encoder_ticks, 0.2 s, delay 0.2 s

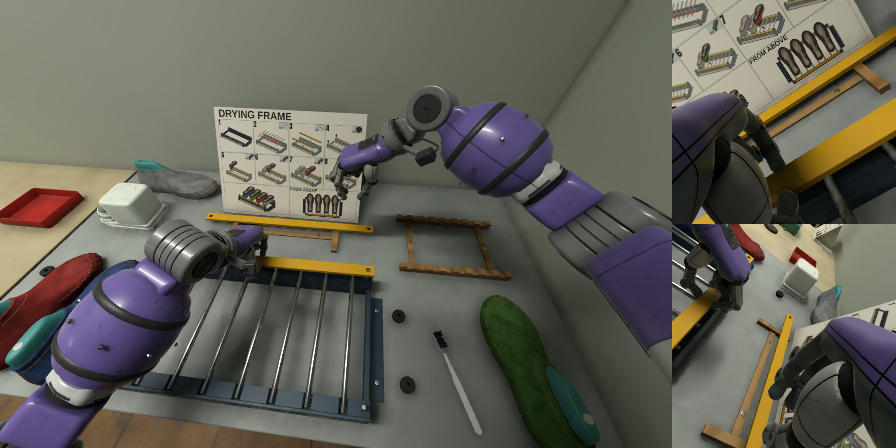R joints 81 39 -52 89 87 -70 -34, 544 -99 194, 3 7 -100, 31 95 7, 20, tips 15 29 124, 24 64 126, 6 64 125, -10 40 66. L joints 38 31 -30 121 23 -80 29, 461 119 87, 0 -5 -100, -97 24 -1, 10, tips 18 -29 107, 19 -63 108, 6 -45 63, -10 -43 56. Torso joints 467. Base. Head -7 49. Camera 147 -10 552, 66 -9 -75, -13 -99 0
2965,2488,1458,3058,3038,1246,1657,20,15,29,124,24,64,126,6,64,125,-10,40,66,2484,2406,1709,3424,2309,1133,2378,10,18,-29,107,19,-63,108,6,-45,63,-10,-43,56,467,0,0,2048,1963,2601

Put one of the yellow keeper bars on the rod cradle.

2965,2488,1458,3058,3038,1247,1657,21,15,29,125,24,64,126,6,65,126,-10,40,65,2480,2408,1709,3417,2305,1150,2372,0,18,-34,104,19,-56,105,6,-45,63,-10,-42,56,467,0,0,2048,1963,2601
